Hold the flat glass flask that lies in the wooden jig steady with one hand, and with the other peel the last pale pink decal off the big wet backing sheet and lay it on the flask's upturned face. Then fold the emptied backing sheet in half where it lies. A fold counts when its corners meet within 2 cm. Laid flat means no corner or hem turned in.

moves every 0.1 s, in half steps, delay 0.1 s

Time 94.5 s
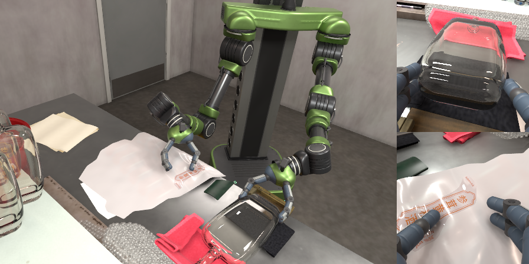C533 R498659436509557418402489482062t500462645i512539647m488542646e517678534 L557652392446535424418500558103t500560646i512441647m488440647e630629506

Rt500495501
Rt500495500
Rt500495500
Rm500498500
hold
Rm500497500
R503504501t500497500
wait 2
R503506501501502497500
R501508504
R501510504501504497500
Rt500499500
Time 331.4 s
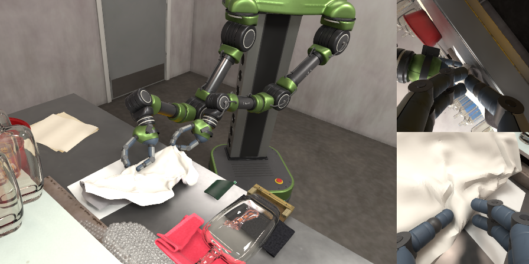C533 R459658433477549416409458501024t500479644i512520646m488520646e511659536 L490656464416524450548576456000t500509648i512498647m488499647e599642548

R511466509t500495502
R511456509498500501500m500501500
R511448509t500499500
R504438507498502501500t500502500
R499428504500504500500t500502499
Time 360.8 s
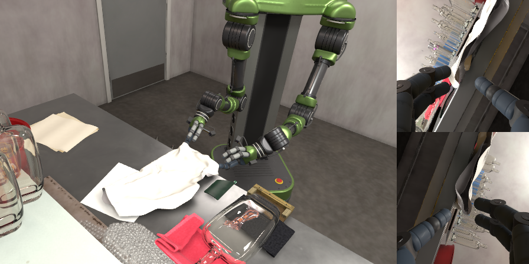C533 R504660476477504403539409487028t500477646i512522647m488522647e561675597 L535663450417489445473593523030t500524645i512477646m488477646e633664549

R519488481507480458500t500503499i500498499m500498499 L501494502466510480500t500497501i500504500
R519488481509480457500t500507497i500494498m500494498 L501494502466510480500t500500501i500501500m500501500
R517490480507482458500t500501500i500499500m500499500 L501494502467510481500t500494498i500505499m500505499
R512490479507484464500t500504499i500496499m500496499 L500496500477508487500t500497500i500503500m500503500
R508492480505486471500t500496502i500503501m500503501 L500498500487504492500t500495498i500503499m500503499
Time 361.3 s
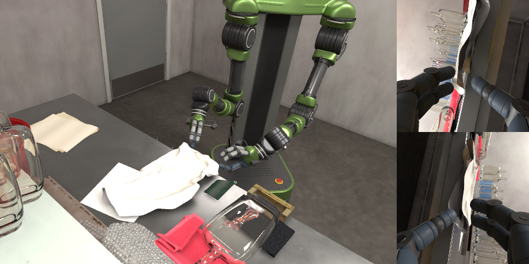C533 R507659471492514401512402485016t500483643i512517645m488517645e556678585 L535662450412489454487599501019t500519645i512482646m488482646e632663547

R500494481i500502501m500502501 L501498502t500500501i500500501m500500501
R494496481 Lt500497499i500503499m500503499
R489496480 Lt500502501i500499501m500499501
R489498480 Lm500500501
R489498480 Lt500502501m500499501
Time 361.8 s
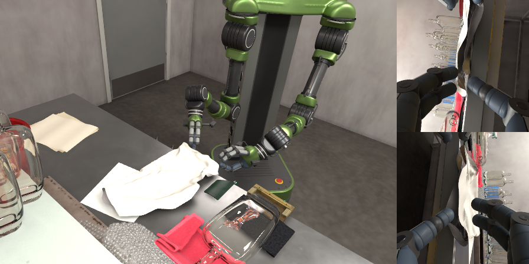C533 R507658467500517401500401483022t500480645i512519646m488519646e550678577 L534662450411490456491600496012t500515644i512486646m488486646e632663547

R490498482
R487498481
R488498483
R492498488
hold
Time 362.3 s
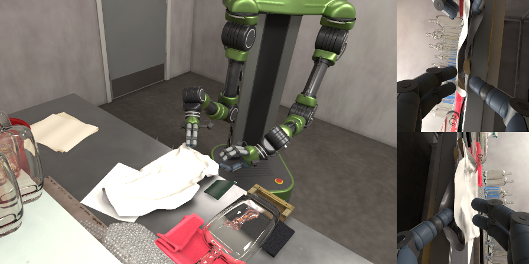C533 R505658463500517401500401483022t500480645i512519646m488519646e548678573 L534662450411490456491600496015t500517645i512484647m488484647e632663547

hold
hold
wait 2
Rt500505500i500495500m500495500
hold
Rt500505500m500495500
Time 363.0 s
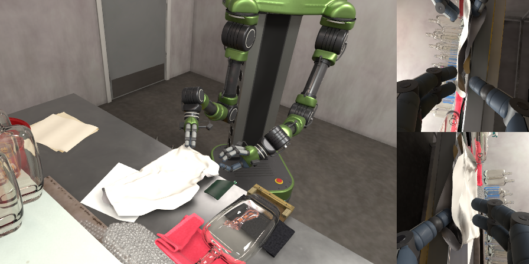C533 R504658462500517401500401483021t500480645i512518646m488518647e547678572 L534662450411490456491600496015t500517645i512484647m488484647e632663547

Rt500505500i500495500m500495500
Rt500505500i500495500m500495500
Rt500505500i500495500m500495500
Rt500505500i500495500m500495500
Rt500505500i500495500m500495500
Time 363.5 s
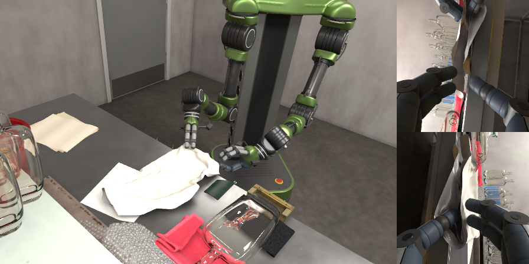C533 R504658462500517401500401483005t500488645i512511647m488511647e547678572 L534662450411490456491600496015t500517645i512484647m488484647e632663547

Rt500505500i500495500m500494500
Rt500506500i500495500m500494500
Rt500506499i500494499m500494499
Rt500506499i500493499m500494499
Rt500507497i500494498m500494498
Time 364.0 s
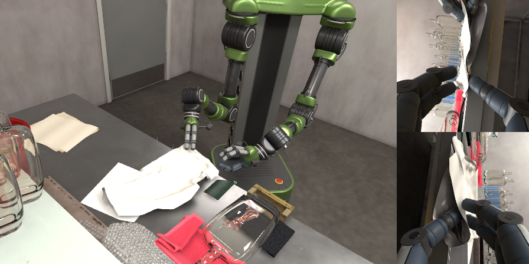C533 R504658462500517401500401483000t500493647i512507648m488506648e547678572 L534662450411490456491600496015t500517645i512484647m488484647e632663547

Rt500513494i500490495m500490495
Rt500518490i500486493m500485493
Rt500519490i500485493m500485493
hold
hold
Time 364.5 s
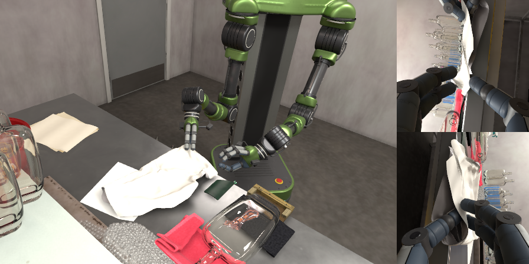C533 R504658462500517401500401483000t500494646i512506647m488504647e547678572 L534662450411490456491600496015t500517645i512484647m488484647e632663547

hold
hold
hold
hold
R503496503499500496500
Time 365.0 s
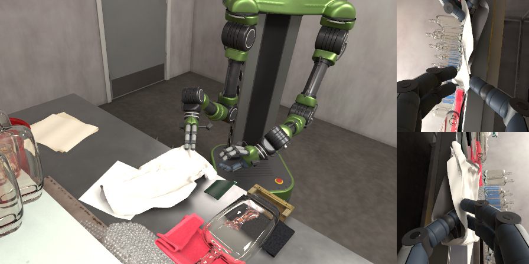C533 R504658462500517401500401483000t500494646i512505647m488504647e547678572 L534662450411490456491600496015t500517645i512484647m488484647e632663547

R504494505495502485500
R502490508493504471500
R503488510489506461500
R504488511489506461500
R503490510491504473500
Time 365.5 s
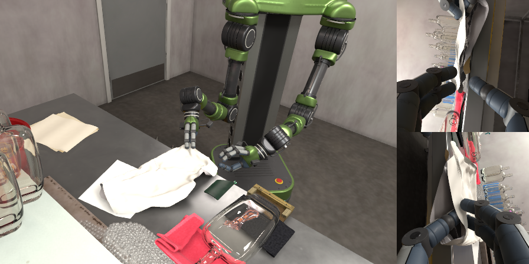C533 R505657463500513401485402487000t500494646i512505647m488504647e547678573 L534662450411490456491600496015t500517645i512484647m488484647e632663547

R502494506
hold
hold
hold
R503498501500496500500
R503498501499492503500
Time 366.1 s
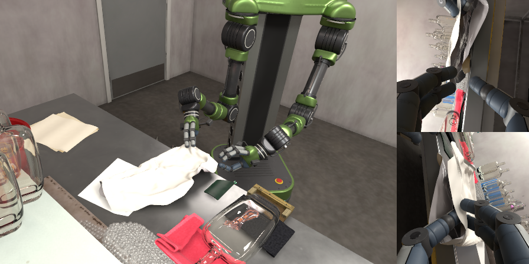C533 R505656463500510401476403490000t500494646i512505647m488504647e548678574 L534662450411490456491600496015t500517645i512484647m488484647e632663547

R501498502499488503500
R501498504499488503500
R501496504499486503500
R501496504499488504500
R501498504501486504500
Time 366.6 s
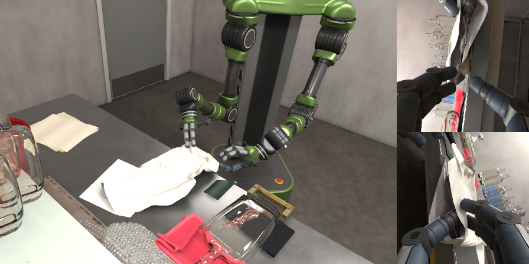C533 R505656464507510401478403489000t500494646i512505647m488504647e546678572 L534662450411490456491600496015t500517645i512484647m488484647e632663547

R501498502501488504500
hold
hold
R501498502498498501500
hold
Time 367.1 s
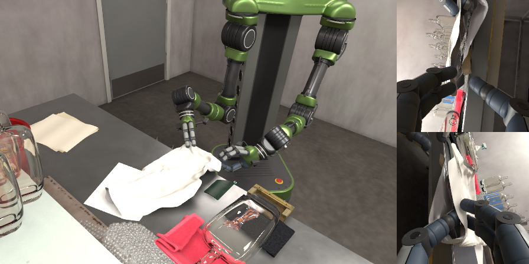C533 R505656464514511401481403487000t500494646i512505647m488504647e544678570 L534662450411490456491600496015t500517645i512484647m488484647e632663547

hold
hold
L490498501t500502500i500498500m500498500
L480496502
L471496501t500502500i500498500
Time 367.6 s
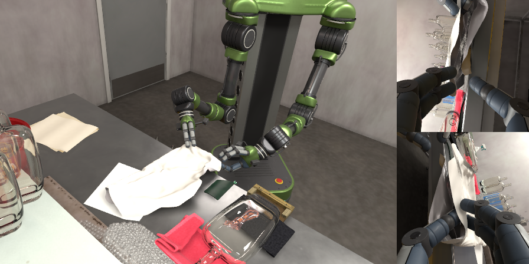C533 R505656464514510401481403487000t500494646i512505647m488504647e544678571 L534662450411490456491600496017t500517645i512484647m488484647e632663547

L469496502
L468496500
L470498499
L475498495
L479498492
